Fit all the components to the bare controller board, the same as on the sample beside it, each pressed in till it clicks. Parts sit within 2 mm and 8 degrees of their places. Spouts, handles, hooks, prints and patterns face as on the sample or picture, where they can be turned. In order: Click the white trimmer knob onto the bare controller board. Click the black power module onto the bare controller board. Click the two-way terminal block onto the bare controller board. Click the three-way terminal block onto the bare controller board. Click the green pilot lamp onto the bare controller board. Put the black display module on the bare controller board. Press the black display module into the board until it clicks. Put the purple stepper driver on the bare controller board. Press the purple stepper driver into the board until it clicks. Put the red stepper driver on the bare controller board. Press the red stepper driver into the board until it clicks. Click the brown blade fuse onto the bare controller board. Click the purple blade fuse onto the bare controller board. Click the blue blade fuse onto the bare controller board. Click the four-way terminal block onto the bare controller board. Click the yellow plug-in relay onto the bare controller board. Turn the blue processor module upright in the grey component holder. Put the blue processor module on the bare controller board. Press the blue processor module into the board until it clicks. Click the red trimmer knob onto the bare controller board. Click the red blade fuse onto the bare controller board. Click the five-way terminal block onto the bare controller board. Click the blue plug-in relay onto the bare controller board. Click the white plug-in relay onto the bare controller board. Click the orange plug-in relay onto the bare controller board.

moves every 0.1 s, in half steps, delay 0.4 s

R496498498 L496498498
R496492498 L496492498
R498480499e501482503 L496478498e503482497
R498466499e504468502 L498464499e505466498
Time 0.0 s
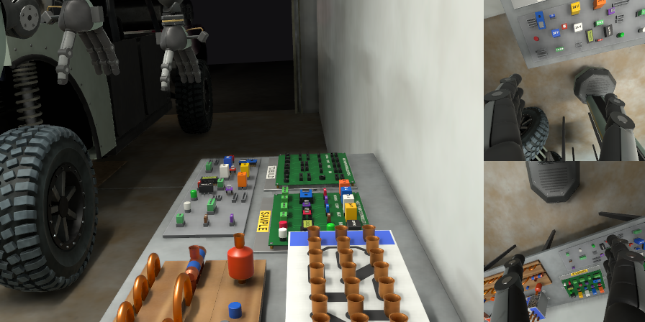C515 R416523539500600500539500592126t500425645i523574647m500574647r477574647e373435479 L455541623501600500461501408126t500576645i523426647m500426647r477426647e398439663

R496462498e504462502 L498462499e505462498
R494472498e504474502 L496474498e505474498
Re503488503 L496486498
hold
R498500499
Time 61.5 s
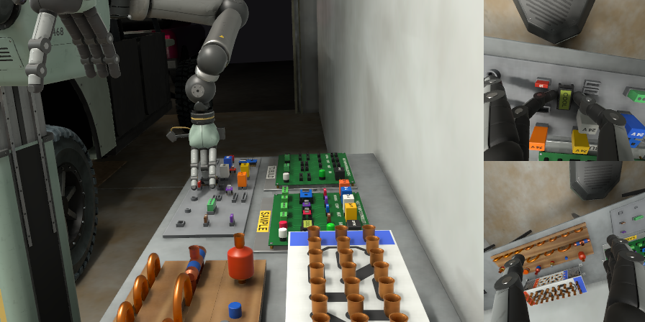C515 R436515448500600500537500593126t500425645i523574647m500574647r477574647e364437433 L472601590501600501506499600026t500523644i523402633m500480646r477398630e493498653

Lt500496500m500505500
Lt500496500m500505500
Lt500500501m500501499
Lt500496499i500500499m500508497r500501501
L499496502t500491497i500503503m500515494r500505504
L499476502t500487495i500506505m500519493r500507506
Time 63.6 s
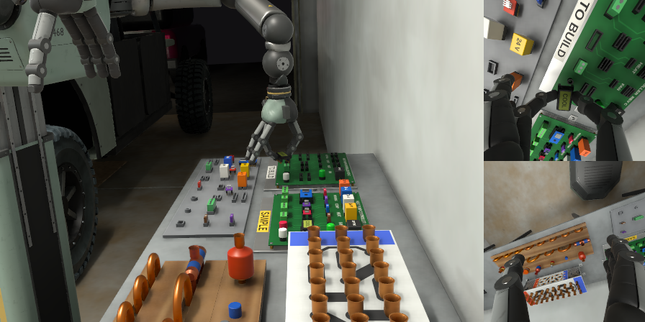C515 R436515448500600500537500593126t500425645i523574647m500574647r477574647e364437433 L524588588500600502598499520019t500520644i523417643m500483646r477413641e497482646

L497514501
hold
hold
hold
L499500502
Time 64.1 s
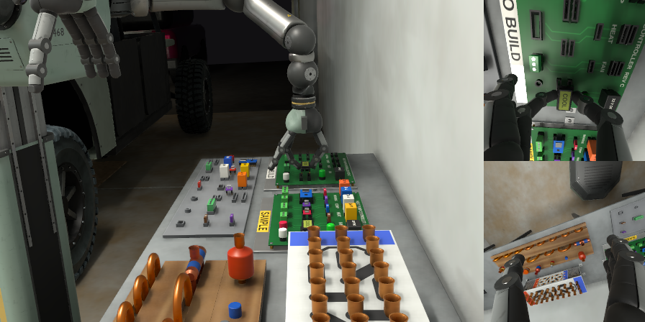C515 R436515448500600500537500593126t500425645i523574647m500574647r477574647e364437433 L536595587501600502599499489019t500520644i523421645m500483646r477413641e499485638

L497502501
L497506501
L497506501
L499508502
L499508502
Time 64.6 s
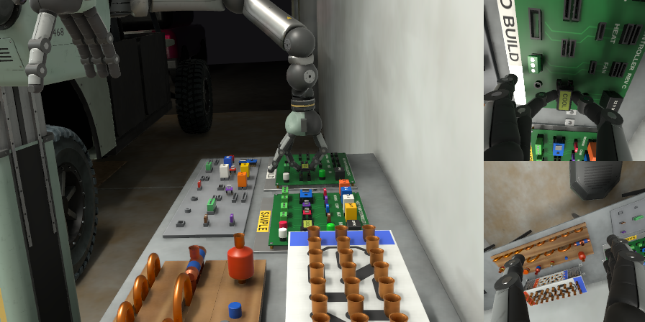C515 R436515448500600500537500593126t500425645i523574647m500574647r477574647e364437433 L536596587501600502599499489019t500520644i523421645m500483646r477413641e499486638

L497506501
hold
hold
hold
Lt500491497i500501500m500514495
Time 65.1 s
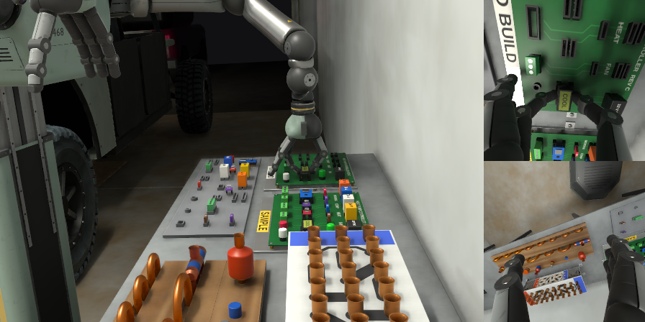C515 R436515448500600500537500593126t500425645i523574647m500574647r477574647e364437433 L536598587501600502599499489019t500520644i523421645m500483646r477413641e499487638

Lt500497499m500505499
L499498502500502500500t500501500i500499500m500499500
Li500499500
Lt500501500
Lt500501500m500500499
L497498501t500503500m500498500
Lt500504500m500497500
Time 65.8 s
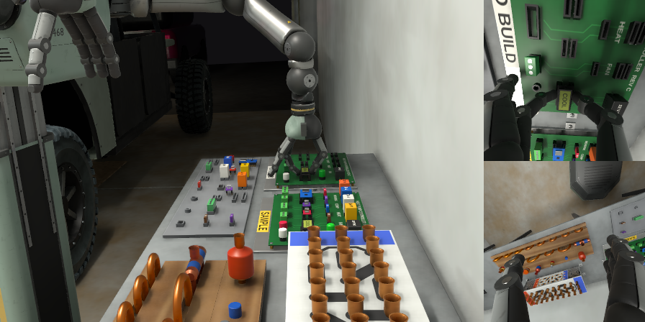C515 R436515448500600500537500593126t500425645i523574647m500574647r477574647e364437433 L536599587501600502599499488021t500521644i523422645m500482647r477413641e499487638

Lt500502500
Li500489494m500497500r500492495
Li500483490r500489492
Li500483489r500489492
Lt500501500i500488490r500492494
Li500493494r500494495
Li500493494
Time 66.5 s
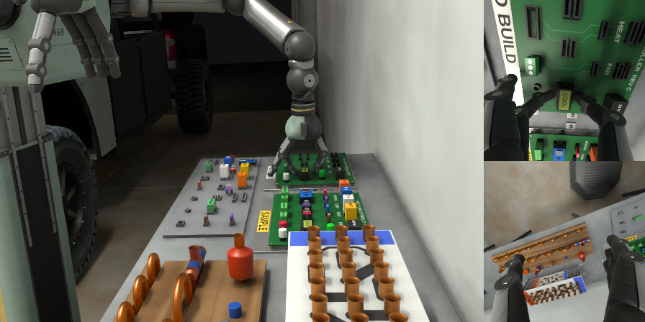C515 R436515448500600500537500593126t500425645i523574647m500574647r477574647e364437433 L536599587501600502599499488028t500524645i523419644m500478646r477412640e499487638

Li500493494
L497496501i500496496
L499488502r500499499
L499480502
L499476502497500501500
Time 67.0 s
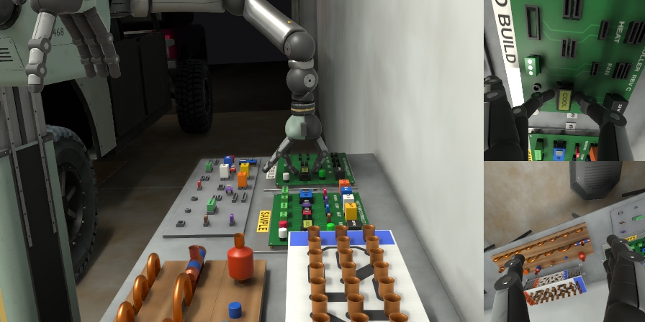C515 R436515448500600500537500593126t500425645i523574647m500574647r477574647e364437433 L536599587501600502599499488030t500525645i523402633m500477646r477399630e499487638

L500478500
L499486502
L497494501
hold
hold
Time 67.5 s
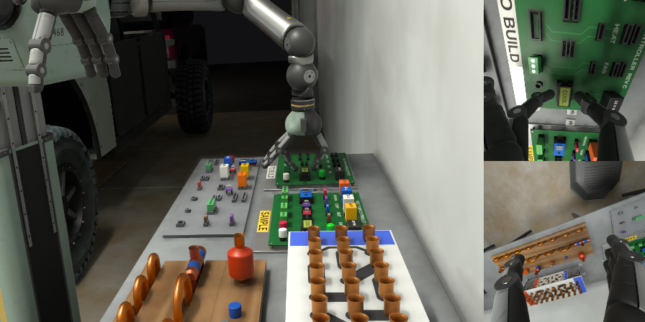C515 R436515448500600500537500593126t500425645i523574647m500574647r477574647e364437433 L536595587501600501599499488031t500525645i523398629m500477646r477399630e499486639

Lt500497500m500503500
Lt500496500m500504500
L497500501t500496500m500504500
Lt500496500m500504500
Lt500496500m500504500
Lt500496500m500504500
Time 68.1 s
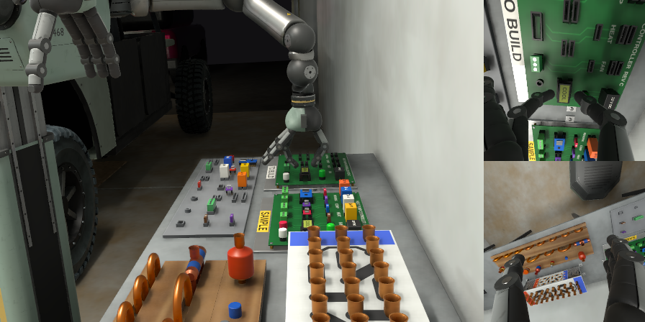C515 R436515448500600500537500593126t500425645i523574647m500574647r477574647e364437433 L536594587501600501599499488030t500525645i523398629m500477646r477399630e499485640

Lt500496500m500504500
Lt500496500m500504500
Lt500496500m500504500
Lt500496500m500504500
Lt500496500m500505500
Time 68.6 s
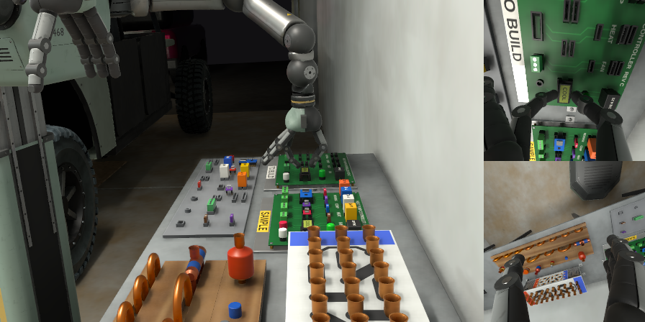C515 R436515448500600500537500593126t500425645i523574647m500574647r477574647e364437433 L536594587501600501599499488018t500519645i523398629m500483646r477399630e499485640

Lt500496500m500505500
Lt500496500m500505500
Lt500496500m500505500
Lt500496500
Lt500496500
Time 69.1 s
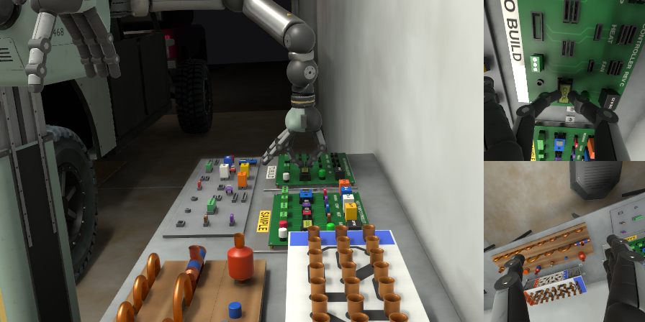C515 R436515448500600500537500593126t500425645i523574647m500574647r477574647e364437433 L536594587501600501599499488007t500514645i523398629m500489646r477399630e499485640

Lt500499499m500504498
Lt500492496i500503503m500515493r500501500
L499500502t500497498i500506505m500507497r500507505
Lt500497499i500506505r500505504
Li500506505m500505498
L498500499t500498499i500506505
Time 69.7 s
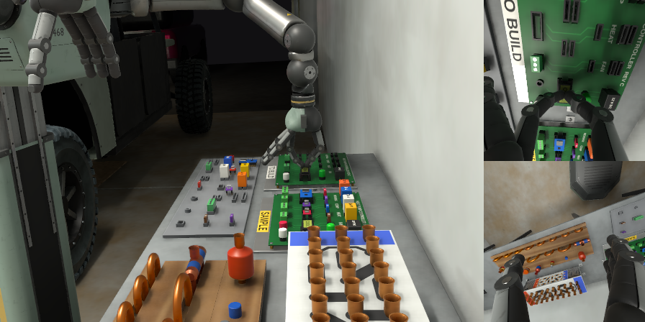C515 R436515448500600500537500593126t500425645i523574647m500574647r477574647e364437433 L536594587501600501599499488000t500509645i523398629m500494647r477399630e499485640

L498508499i500506504m500504498
L497518501i500503502
L499526502
L499532502i500501500
L499534502t500490496i500501500m500515494r500496497
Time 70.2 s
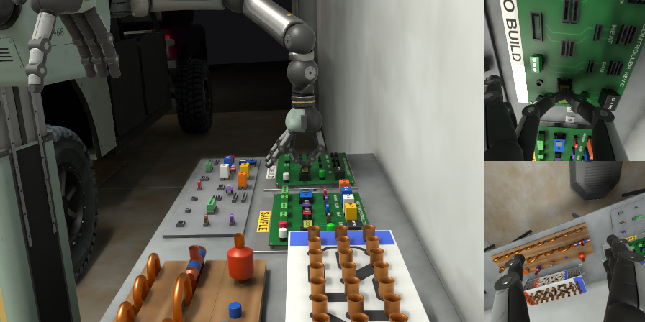C515 R436515448500600500537500593126t500425645i523574647m500574647r477574647e364437433 L536594587501600501599499488000t500509645i523405636m500495647r477408638e499485639

L499534502t500482491i500502501m500526486r500498498
Lt500479488i500505503m500531481r500501500
Lt500479489i500506503r500502502
Li500506504r500501501
L497520503t500483492i500502501m500526486r500497498
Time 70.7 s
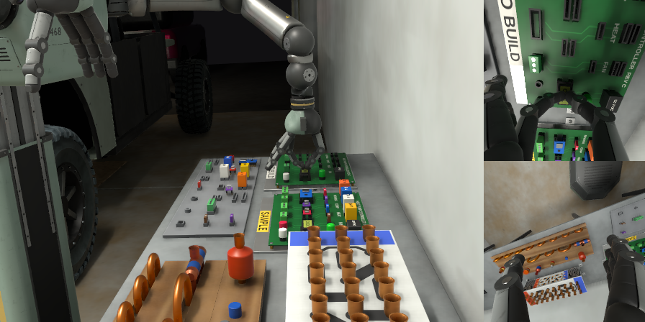C515 R435515448500600500537500593126t500425645i523574647m500574647r477574647e364437433 L536595587501600501599499488000t500509644i523410638m500496644r477407637e499486639

L497500503t500497498i500493496m500508496r500495496
L495482502t500514501i500487491m500486502r500492493
L491462501t500518502i500487491m500478503r500494495
L469454492500498500500t500517502i500490493r500493494
L434464477501496498500r500495496e498478510
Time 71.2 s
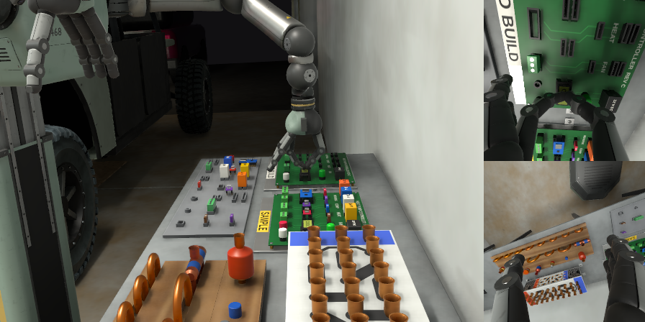C515 R435515447500600500537500593126t500425645i523574647m500574647r477574647e365437434 L536596587502600501599499488000t500508643i523416642m500497643r477410639e499487638

L408480467501496498500i500495496r500495496
L396494459500496500500
L388500456499494502500r500496496
L390502457500494500500m500499500r500496497
L394504459502494501500
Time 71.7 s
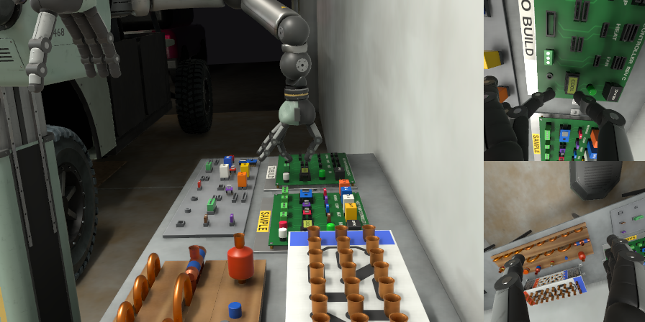C515 R436515448500600500537500593126t500425645i523574647m500574647r477574647e364437433 L529588585501600501599499490031t500525645i523400631m500477646r477406636e498482642

L405506463
L422512470500496500500r500496497e510514461
L441524480r500496496e507514466
L464528487499498502500e504518474
L484524496r500497497
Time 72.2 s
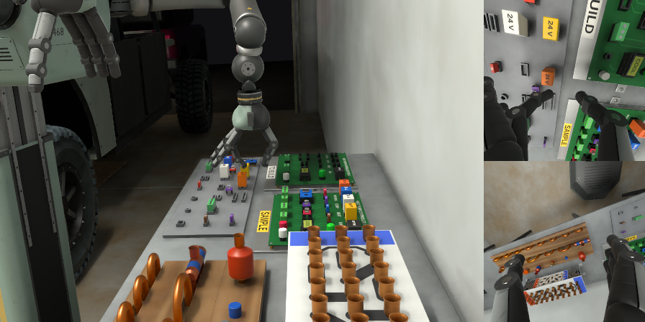C515 R436515448500600500537500593126t500425645i523574647m500574647r477574647e364437433 L500588574502600501600498495035t500527645i523397629m500474647r477403634e499484639

L495518502
hold
hold
hold
L498510499t500496500m500504500
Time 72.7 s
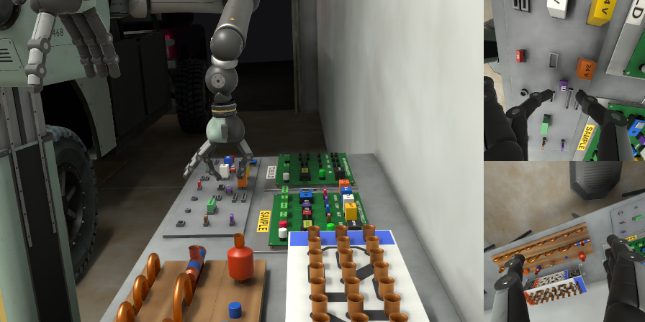C515 R436515447500600500537500593126t500425645i523574647m500574647r477574647e364438434 L487594569501600501600499497035t500527645i523397629m500474647r477398630e501488631

L498522499498500499500t500495500m500505500
L499526502t500495500m500505500
L498524504t500495500m500505500
L497518501t500495500m500505500
L497510501t500495500m500505500
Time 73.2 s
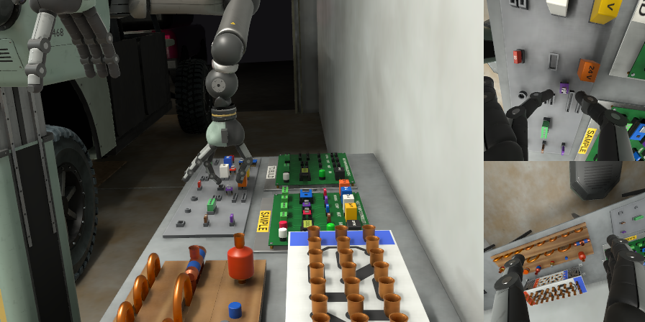C515 R436515448500600500537500593126t500425645i523574647m500574647r477574647e364438434 L487596568501600501600499497032t500526645i523397629m500476647r477398629e501490631

Lt500495500m500505500
L499500502t500495500m500505500
Lt500495500m500505500
Lt500498499m500504499
Lt500494497i500504503m500511495r500504503
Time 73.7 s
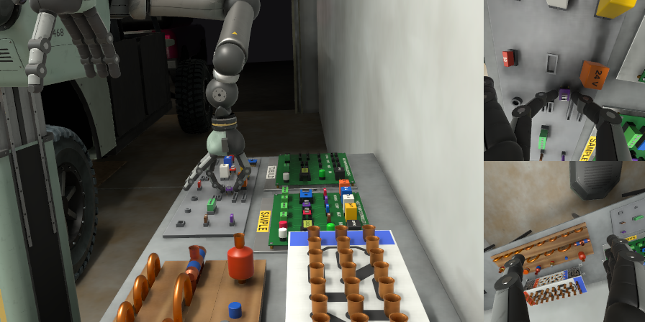C515 R436515448500600500537500593126t500425645i523574647m500574647r477574647e364438434 L487601569501600500600499497018t500519645i523397629m500483647r477398629e500493631

Lt500489495i500506505m500518492r500506505
Lt500488495i500506505m500519491r500506505
Lt500487495i500506505r500506505
L499488502i500506505r500506505
L499468502i500507505r500507505
L509446510i500507504r500507504
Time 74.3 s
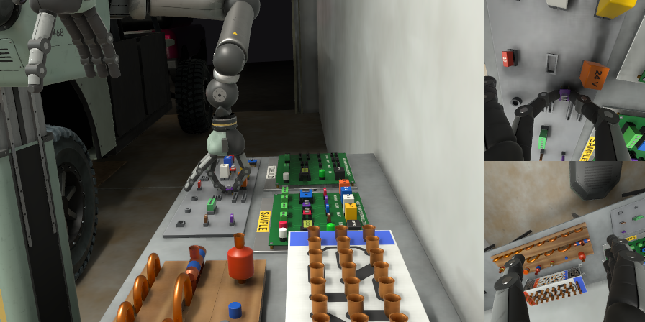C515 R436515448500600500537500593126t500425645i523574647m500574647r477574647e364438434 L487601569501600500600499497011t500516645i523401632m500487646r477401631e500493631

L522430524i500507504r500507504
L546436547500502500500i500507504r500507504
L567460569502504501500i500507504r500507504e482464566
L581482581502504501500i500507504r500507504e478476569
L588492586500504500500e473488567
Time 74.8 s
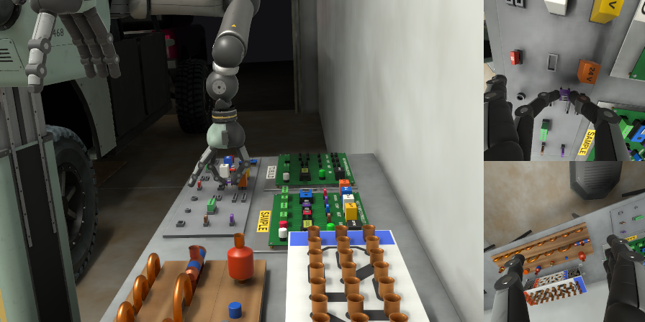C515 R436515447500600500537500593126t500425645i523574647m500574647r477574647e364438434 L488595569502600500600498497011t500515645i523410639m500487646r477410639e500490633

L590498587500504500500e475492557
L588498586500504500500e478492543
L586498585500504500500
L585498582500504500500
L580504578500504500500
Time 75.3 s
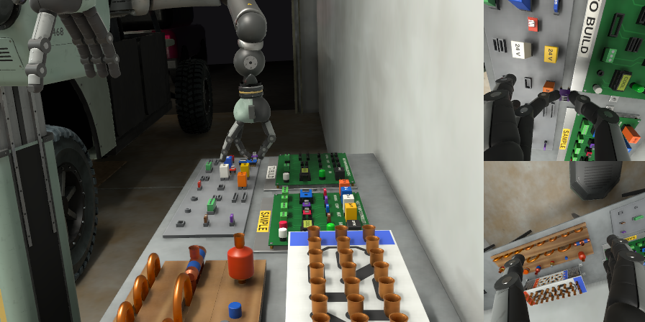C515 R436515448500600500537500593126t500425645i523574647m500574647r477574647e364437433 L506585586501600501600499494011t500515645i523420644m500487646r477420644e495481651

L570512567500504500500
L554526552503504499500
L532540533
L512540513
L502530505
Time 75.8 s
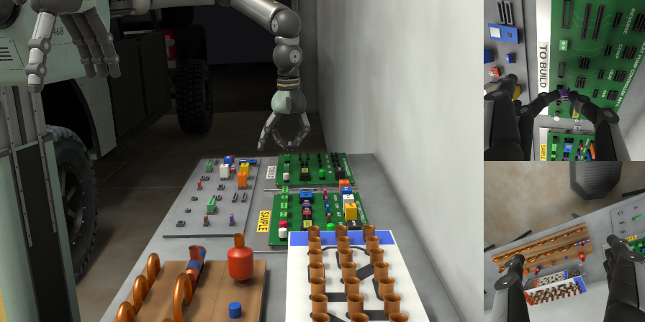C515 R436515448500600500537500593126t500425645i523574647m500574647r477574647e364437433 L530586608500600501600500490011t500515645i523421645m500487646r477421645e491481660

L499518502
hold
L498500499
hold
hold
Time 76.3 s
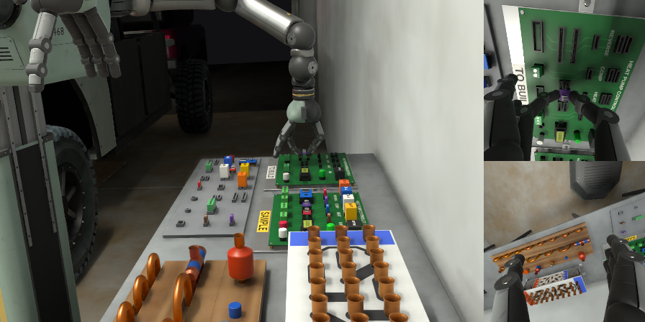C515 R436515448500600500537500593126t500425645i523574647m500574647r477574647e364437433 L539595616500600502599501488011t500515645i523421645m500487646r477421645e492485658

hold
L496502498498500499500
L494504498
L496506500
L497506501500502500500
L497508501
L498508499
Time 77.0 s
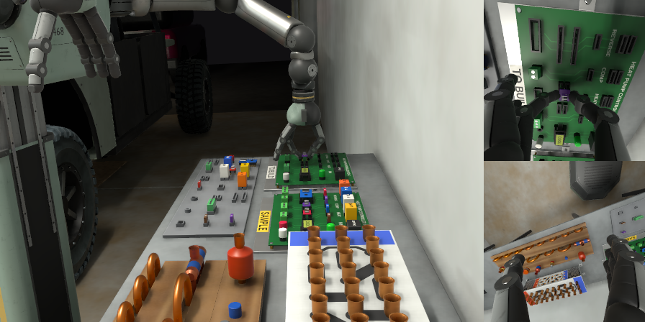C515 R436515448500600500537500593126t500425645i523574647m500574647r477574647e364437433 L539596616500600502599500488011t500515645i523421645m500487646r477421645e492485657

L498506499
hold
hold
Lt500491496m500514494r500501500
Lt500497499m500505498
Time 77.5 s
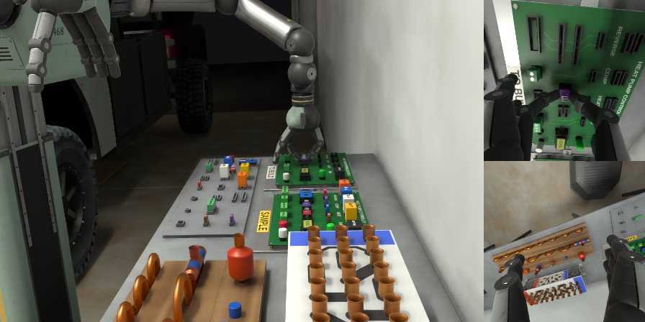C515 R436515448500600500537500593126t500425645i523574647m500574647r477574647e364437433 L539598616500600501599500487011t500515645i523421645m500487646r477421645e492487657

Lt500501500m500499500r500499500
Lr500499500
Lt500501500
Lm500499500
Lt500503500m500497500
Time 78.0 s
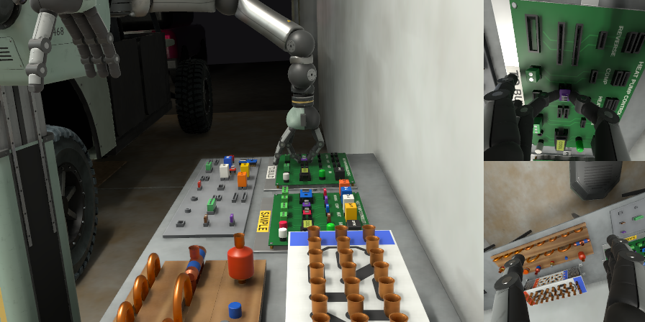C515 R436515448500600500537500593126t500425645i523574647m500574647r477574647e364437433 L539599616500600501599500487012t500516645i523421645m500486646r477422645e492487657

Lt500504500m500496500
L499498502m500498500
Lt500501500i500489494m500498500r500490494
Li500484490r500486492
Li500483489r500486492
Li500488491r500487491
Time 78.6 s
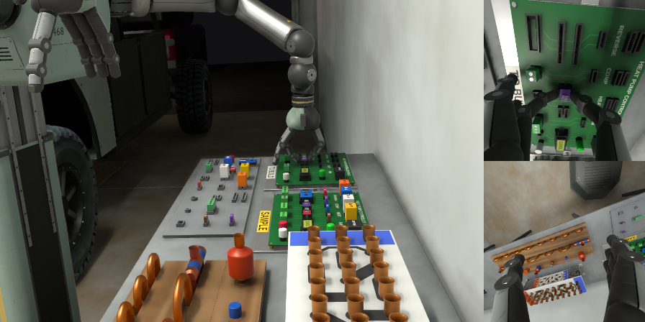C515 R436515448500600500537500593126t500425645i523574647m500574647r477574647e364437433 L539599616500600501599500487019t500519645i523421645m500483646r477421645e492487657

Li500491493
L498496499
Lr500496496
Lt500501500i500499499
L497494501r500497497e504494495
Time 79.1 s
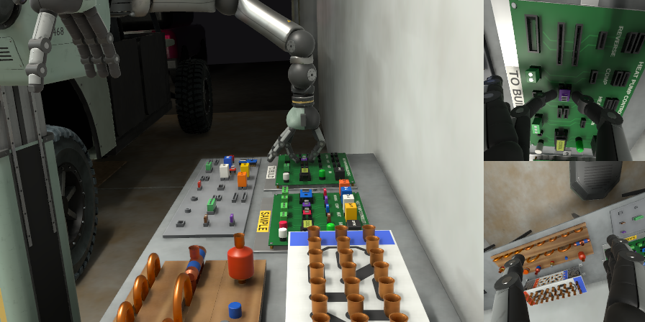C515 R436515448500600500537500593126t500425645i523574647m500574647r477574647e364437433 L539599616500600501599500487022t500521645i523403634m500481646r477405635e492487657

L498490504i500499499r500498498e501492498
L499486502e497494501
L499488502498500499500e499496502
L499492502r500498498e500498500
L499494502e501498498
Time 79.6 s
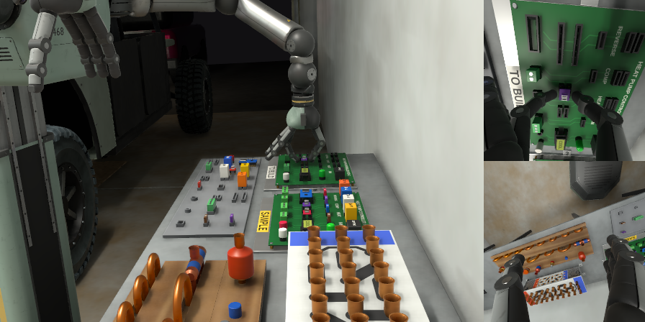C515 R436515448500600500537500593126t500425645i523574647m500574647r477574647e364437433 L539598616500600502599500487022t500521645i523398630m500481646r477402633e492486657

Le502500496
Lr500497498
hold
Lt500498500m500501500r500494495
Lt500495500m500505500
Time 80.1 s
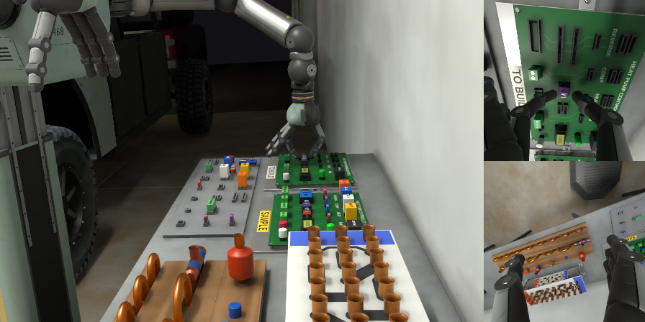C515 R436515448500600500537500593126t500425645i523574647m500574647r477574647e364437433 L539596616500600501599500487023t500521645i523397629m500481646r477403634e492485658

hold
Lt500495500m500505500
Lt500495500m500505500r500499499
Lt500495500m500505500
Lt500495500m500505500
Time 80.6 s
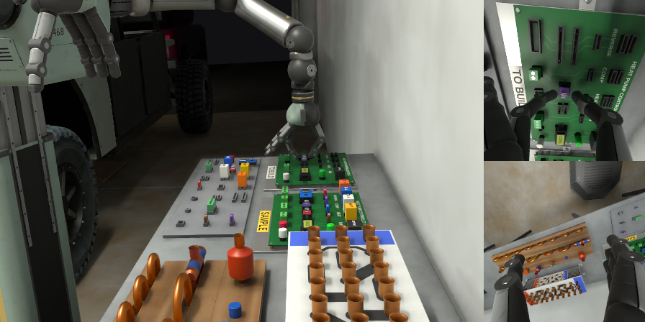C515 R436515448500600500537500593126t500425645i523574647m500574647r477574647e364437433 L539596616500600501599500487020t500520645i523397629m500482647r477399631e492485658

Lt500495500m500505500
Lt500496498m500506497r500499499
Lt500488494i500505504m500519490r500502501
Lt500481490i500506505m500530482r500505504
Lt500479488i500506505m500532480r500507505
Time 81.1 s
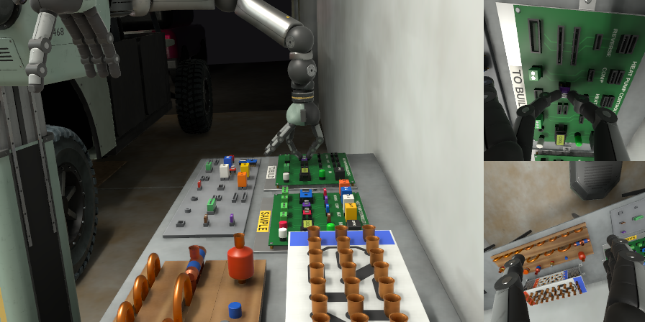C515 R436515448500600500537500593126t500425645i523574647m500574647r477574647e364437433 L539596616500600501599500487007t500513645i523397629m500489647r477398630e492485658

Li500506505m500533480r500505504
Lt500481490i500506505m500533479r500503502
L497506501t500484492i500507505m500528483r500501501
L500518500t500490495i500506504m500521488
L500528500t500505503i500490492m500499501r500488490
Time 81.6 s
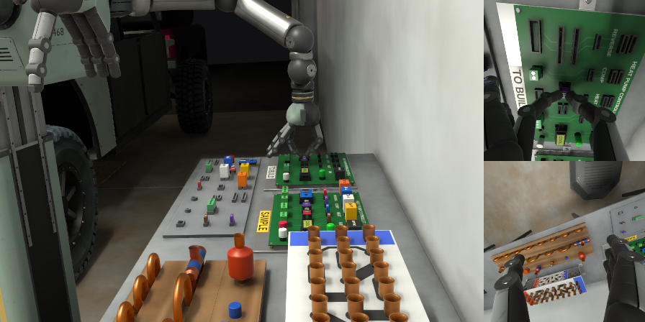C515 R436515448500600500537500593126t500425645i523574647m500574647r477574647e364437433 L539596616500600501599500487002t500510644i523403633m500490646r477406637e492485658

L499534502t500503502i500490492m500504499r500489492
L497540501i500494495r500493494
L495540502t500503503m500510497r500501500
L495540502501500503500i500503502m500512497r500502501
Lt500502503i500504503m500513496r500499499
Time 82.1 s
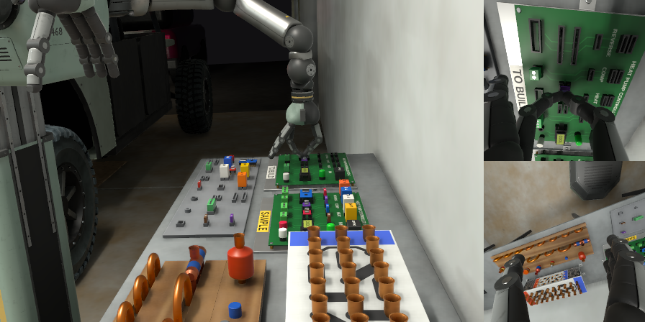C515 R435515448500600500537500593126t500425645i523574647m500574647r477574647e364437433 L539596616501600501599499488000t500505641i523408638m500492645r477408638e492485658

Li500504503m500514495r500497498
L495536502t500501502i500503503r500496497
L495522502t500507504i500499500m500508498
L495506502t500516505i500495496m500495500r500496496
L495500502t500522505i500494495m500486501r500496496
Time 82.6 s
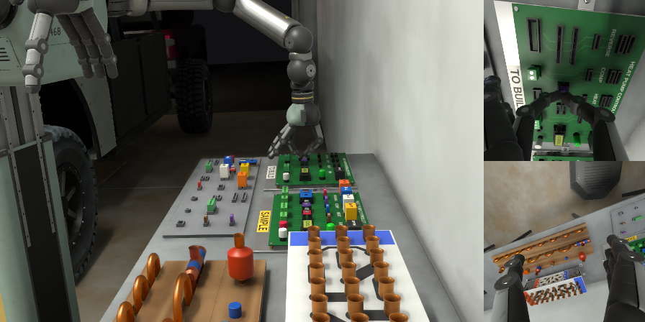C515 R435515447500600500537500593126t500425645i523574647m500574647r477574647e365437433 L540596616502600501599498488000t500504639i523404634m500489645r477406636e492485657

L497498501t500524506i500493494m500484502
L495494502t500517503i500493494r500494495
L493488501t500508501i500496496
L486476498t500502500m500498500r500494495
L471464497r500498498
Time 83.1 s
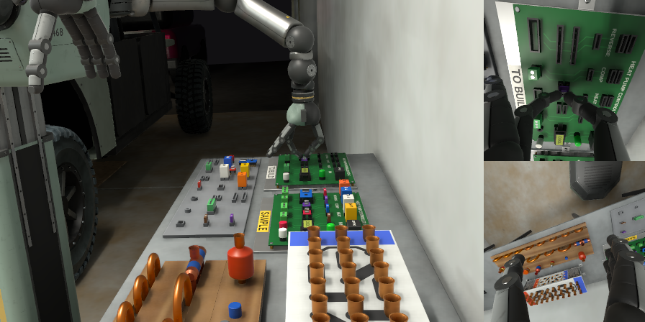C515 R436515447500600500538500593126t500425645i523574647m500574647r477574647e364437434 L540596616501600501599499488010t500513642i523403634m500485645r477403634e492485658

L434470492
L397482488r500499499
L376492486e468498545
L370498486r500497497e471500538
L375502483e478504528
